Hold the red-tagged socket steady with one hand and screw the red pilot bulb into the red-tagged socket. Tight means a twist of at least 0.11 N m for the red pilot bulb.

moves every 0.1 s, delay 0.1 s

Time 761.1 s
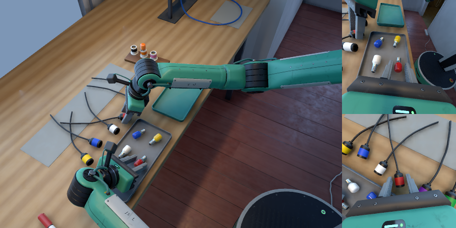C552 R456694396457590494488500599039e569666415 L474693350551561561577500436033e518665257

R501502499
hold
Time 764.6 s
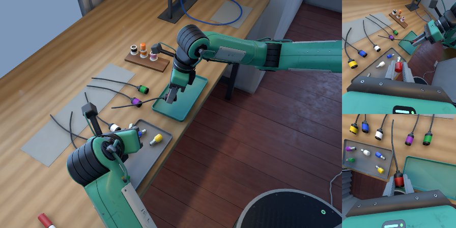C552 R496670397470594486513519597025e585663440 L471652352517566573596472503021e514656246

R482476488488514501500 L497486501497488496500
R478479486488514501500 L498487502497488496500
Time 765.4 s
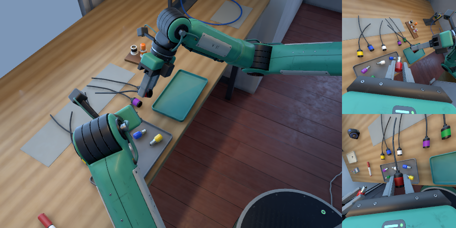C552 R476653386459585467550551570025e571658428 L467641354499572570584463539021e510648247

R471491484487515501500 L496494504497488496500
R472493484488515501500 L496495505497488496500
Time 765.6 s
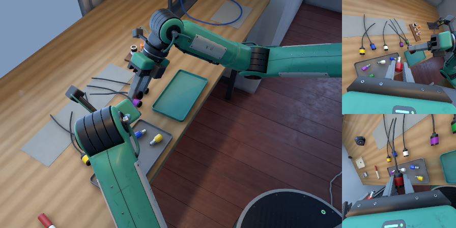C552 R469651382455582464557557559025e568658423 L466639355495574568579462547021e509646248

R473495485488515501500 L495495505497488496500
R474496486488514501500e490502477 L494497505497488496500
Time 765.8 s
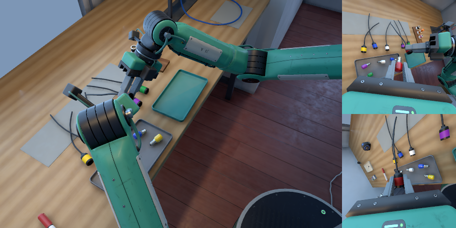C552 R461649378450577461564563544025e564657417 L464638356490576565572460557021e508644251

R476496487488514502500 L494499505496488496500
R479497488488515501500 L495500506496488496500
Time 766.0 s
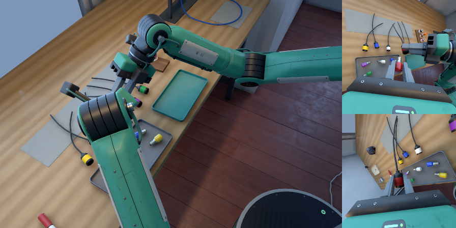C552 R457649376447574460566566535025e563658414 L463637357488577563567460562021e508643252

R483498490488514501500 L494501506497489496500
R488499493490512501500 L493503507498491497500e499498515
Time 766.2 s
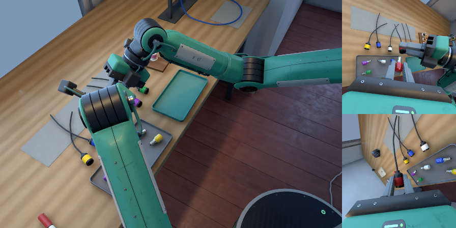C552 R452648373442571459569569521025e561658410 L462637358485579559560460569021e507641254

R492499496493509501500 L492504509498493498500
R496499498 L493506510
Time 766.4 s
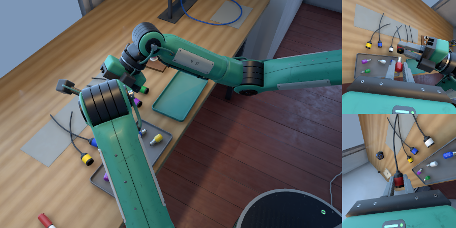C552 R449648371438567459570571509025e561660408 L460638359483581557554459574021e507640257

R500500499499501500500 L494506509
hold
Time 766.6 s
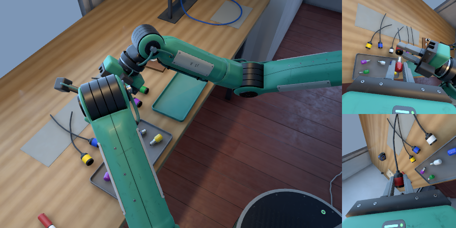C552 R448648371436566460570571505025e561660407 L458639362482582555551460576021e507640260

hold
hold
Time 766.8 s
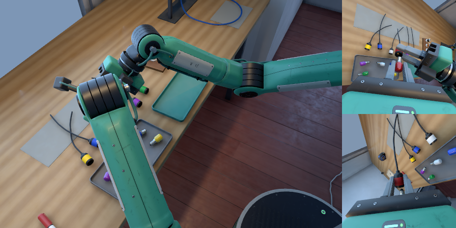C552 R448648371436566460570571504025e561660406 L457640363482582555551460576021e507640261

hold
hold
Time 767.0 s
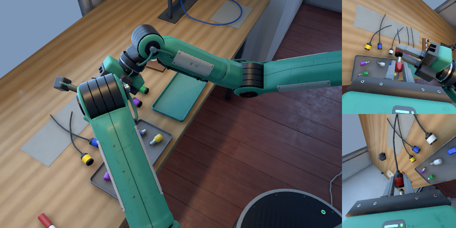C552 R448648371436566460570571504025e561660406 L457640363482581555551460576021e507640261

L499501500
L497501500
L497501500
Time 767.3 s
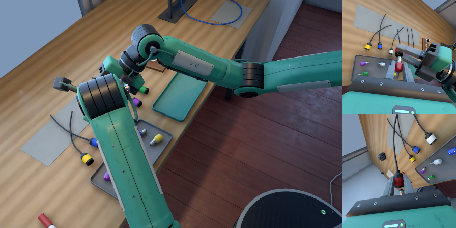C552 R448648371436566460570571505025e561660406 L457640363482581555551460576021e507640261

L497501500
L497502501
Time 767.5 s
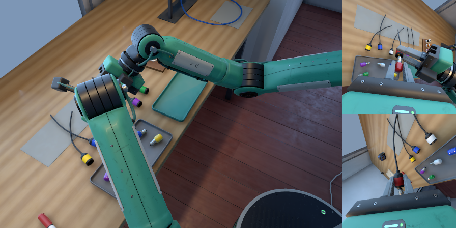C552 R448648371436566460570571505025e561660406 L456640363482581555551460576021e507640261

L498502503
L499502503
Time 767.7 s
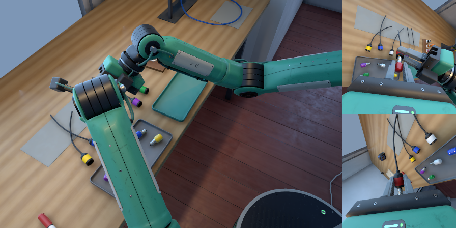C552 R448648371436566460570571505025e561660406 L455640363482581555551460576021e507639262

L499503503
L498503503
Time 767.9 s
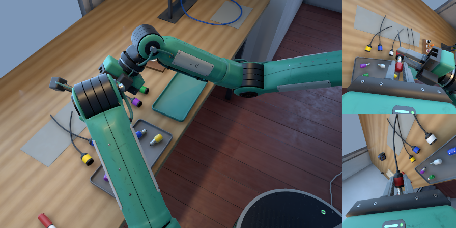C552 R448648371436566460570571505025e561660406 L454641364482581555551460576021e507639262

R501500500 L498503504
L498502504
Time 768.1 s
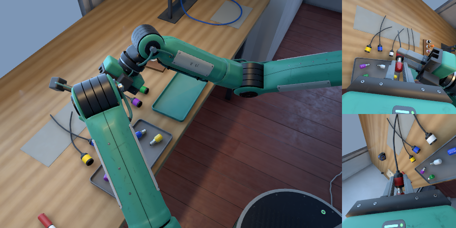C552 R448648371436566460570571505025e561660406 L454641364482581555551460576021e507639263

L498502503
L498503503
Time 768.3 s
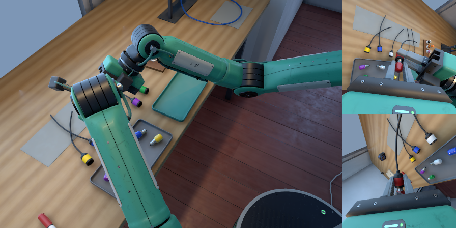C552 R448647371436566460571571504025e561660407 L453642365482581555551460576021e507639264

L498503503
R502500499500500500500 L501500499
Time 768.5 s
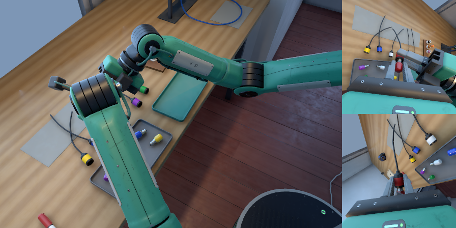C552 R448648372436566460571571504025e561660407 L453642366482581555552460576021e507639264

R502499499
hold
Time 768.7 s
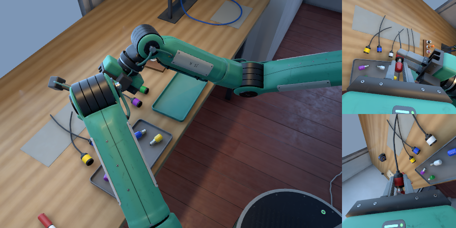C552 R448648372436566460571571504025e561660407 L453642366482582555551460576021e507639264

L501500500
hold
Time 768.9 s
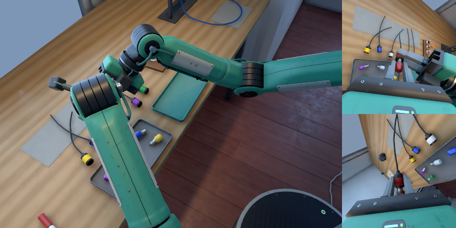C552 R448648371436566460571571504025e561660407 L453642366482581555551460576021e507639264

hold
hold
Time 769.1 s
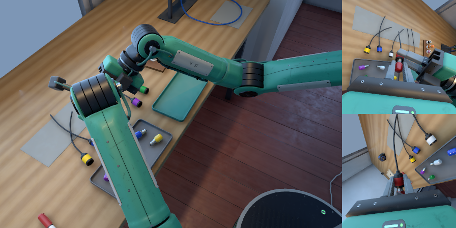C552 R448648372436566460571571504025e561660407 L453642366482581555551460576021e507639264

hold
L501500499500500500511
hold
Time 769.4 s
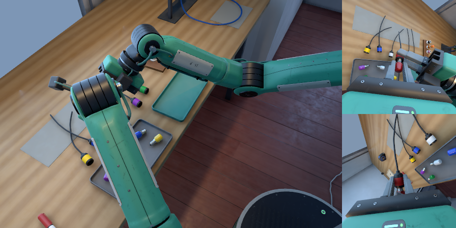C552 R448648372436566460571571504025e561660407 L453642366482581555551460576021e507639264

hold
hold
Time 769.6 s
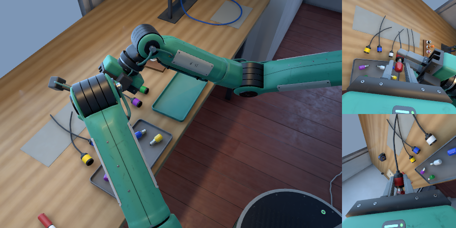C552 R448648372436566460571570504025e561660407 L453642365482581555551460576032e507639264

L501501500501498501500
L500501500506494504500
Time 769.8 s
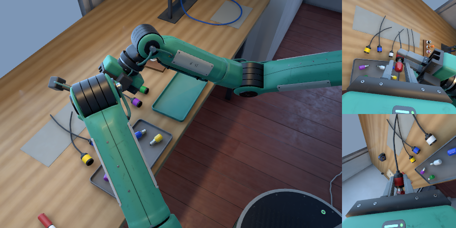C552 R448648372436566460571570504025e561660407 L453642365482581555551460576032e507639264

L501501500509490507500
R501500499 L501500500511488509500
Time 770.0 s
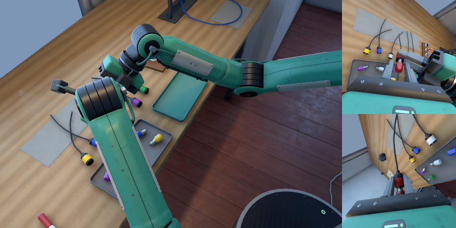C552 R448648372436566460571570504025e561660407 L453642365476578558548458577032e507641262

L501499500511488509500
L501500500511489508500
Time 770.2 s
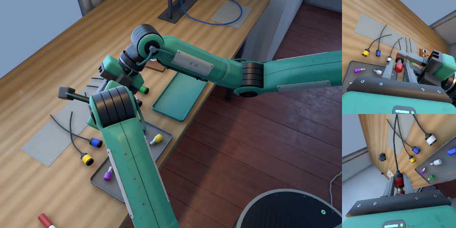C552 R448648371436566460571570504025e561660407 L453642366465571561544455577032e509645259

L501500500511489508500
L501500499512489509500
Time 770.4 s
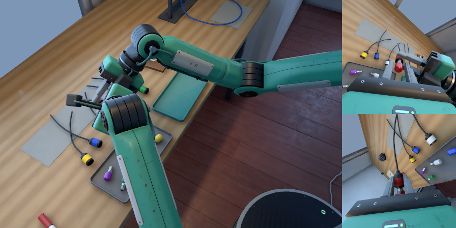C552 R448648371436566460571570504025e561660407 L453642366457564564541451577032e510650256

L501500499512488505500
L501500499515485494500
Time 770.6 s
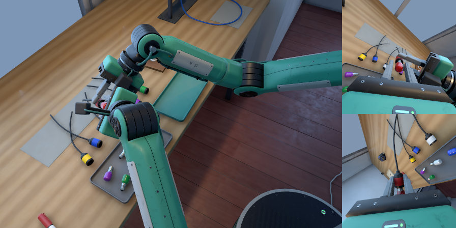C552 R448648371436566460571570504025e561660407 L453642365448555565538447576032e512654254

L501500500518483483500
L501501500519483478500
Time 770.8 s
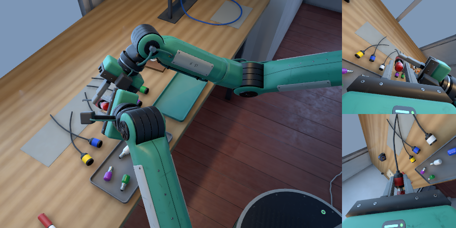C552 R448648371436566460571570504025e561660407 L453642365444551565525436572032e515659255

L501501500516485481500
L500501500509491489500
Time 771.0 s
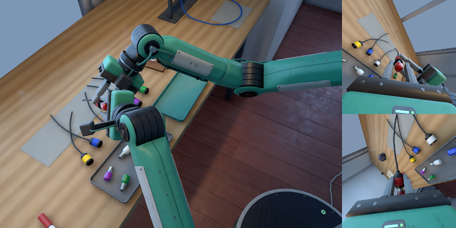C552 R448648371436566460571570504025e561660407 L453642365444552565505424565032e517663258

hold
L501500499
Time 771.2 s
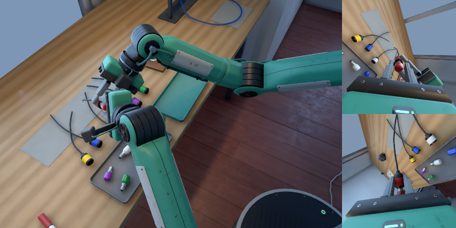C552 R448648371436566460571570504025e561660407 L453642366444552565497421561032e518665260

L502500499500500500486
hold
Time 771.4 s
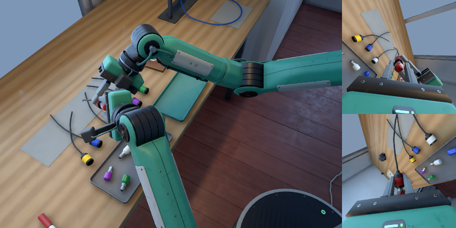C552 R448648371436566460571570504025e561660407 L453642365444552565497421561032e518665260

hold
hold
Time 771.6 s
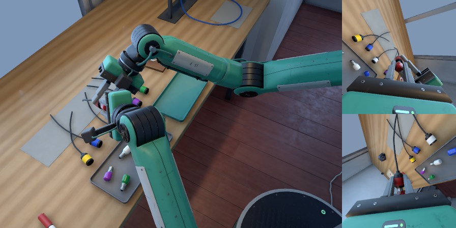C552 R448648371436566460571570504025e561660407 L453642365444552565497421561021e518665260

L501500500496503505500
L501500501485513517500
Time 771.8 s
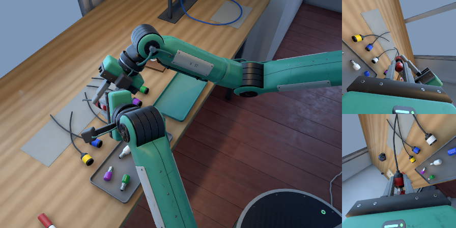C552 R448648371436566460571570504025e561660407 L453642365444552565497421561021e518665260

L501500501476522529500
L501500500472526534500
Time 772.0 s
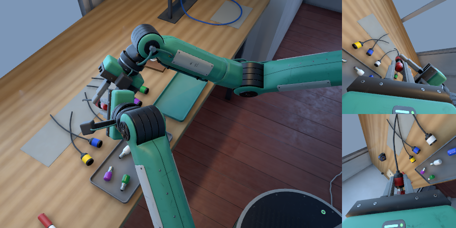C552 R448648372436566460571570504025e561660407 L453642366444552565517431570021e517663258

L502501500470527534500
L502501500470527534500
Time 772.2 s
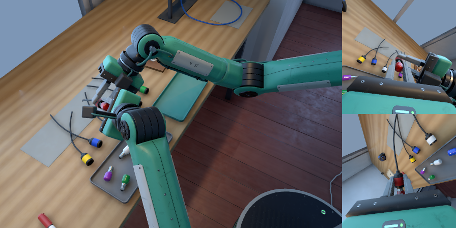C552 R448648371436566460571571504025e561660407 L453642366444551565547455576021e514657253

L501501501470527534500
L501501500470527535500
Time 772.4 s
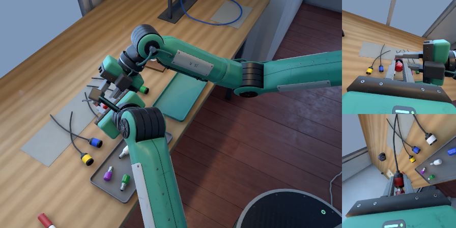C552 R448648371437566460571570504025e561660406 L453642366444551565569485571021e511651249

L501501500470526535500
L501501500470526534500
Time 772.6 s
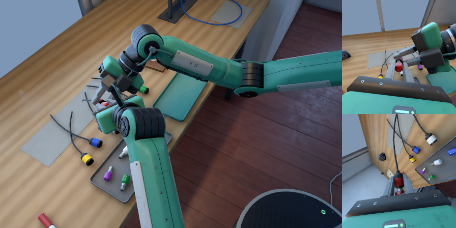C552 R447648371436566460571571504025e561660406 L453642366444551565582519555021e509645246

L501501500470526534500
L500501500470527535500
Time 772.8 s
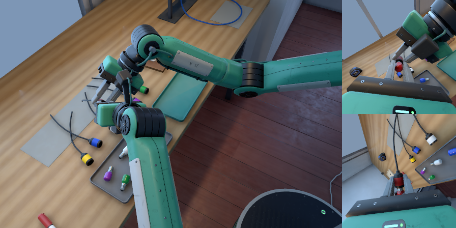C552 R447648371436566460571571504025e561660406 L453642366444552565582549531021e508639244

L500500500470527535500e494467494
L500500500470527535500
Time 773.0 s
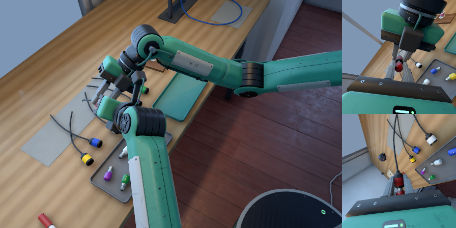C552 R447648371436566460571571504025e561660406 L453642366444552565569572502021e506633242

L500500500471527535500
L500500500471527535500
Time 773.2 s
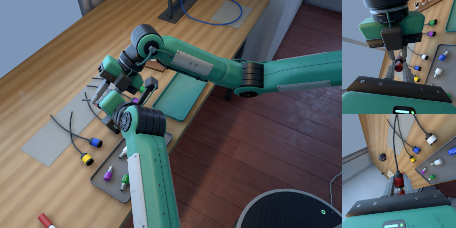C552 R447648371436566460571571503025e561660406 L453642366444552565547584473021e505626240

L500500500471526535500
L500499501470526535500e498466501
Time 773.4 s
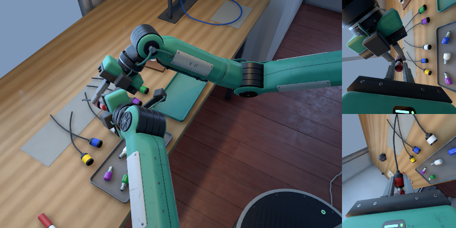C552 R447648371436566460571571503025e561660406 L453642366445552565518584449021e505620239

L500499501470526535500
L500499502471527535500
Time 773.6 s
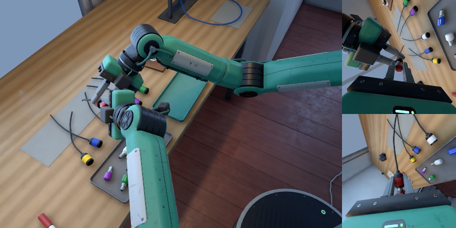C552 R447647372436566460571571503025e561660406 L453642365444552565486571431021e504614239

L500499502471527535500e501465506
L501499502471527535500
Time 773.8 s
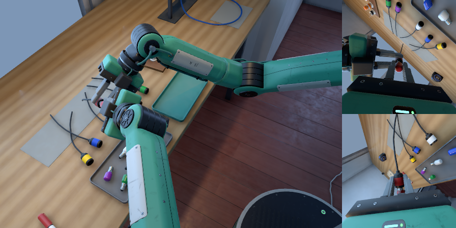C552 R447647372436566460571571503025e561660407 L453643365444552565456548424021e504607239

L501498503471527535500
L502499503470527536500
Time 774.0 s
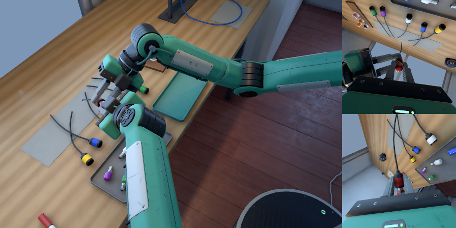C552 R447647372436566460571571503025e561660407 L453643365444552565433518428021e505600240

L502499503474524531500
L502499503485514518500
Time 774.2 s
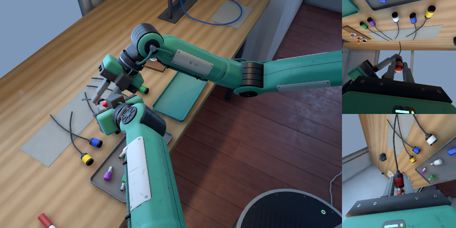C552 R448647372436566460571571503025e561660407 L452643365444552564420484442021e506593242

hold
hold
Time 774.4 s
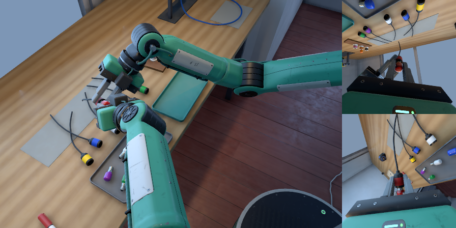C552 R448647372436566460571571504025e561660407 L452642365444552564418472450021e506588243

L502499503500500500514
hold
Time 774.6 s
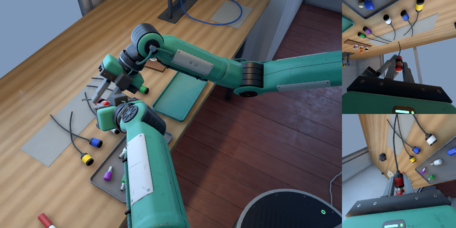C552 R448647372436566460571571504025e561660407 L452643365444552564418472450021e506588243

hold
L502500502
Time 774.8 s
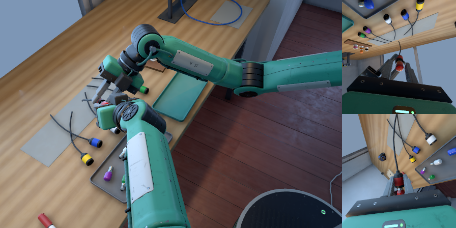C552 R448648371436566460571571504025e561660407 L452642365444552564418472451035e506588244

L502500501501500500500
L502500500510492489500e498509498
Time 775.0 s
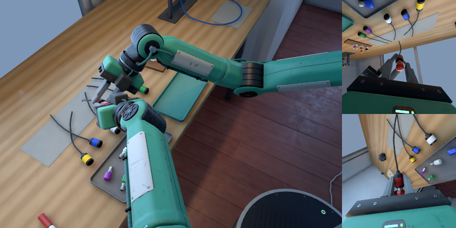C552 R448648371436566460571571504025e561660407 L452642366444552564418472451035e506588244

L501500499522480474500
L500501499529473466500
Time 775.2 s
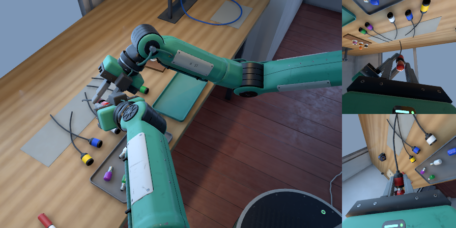C552 R448648371436566460571571504025e561660407 L453642366444552565422495437035e506592242

L500501499531471464500
L500500499531471463500
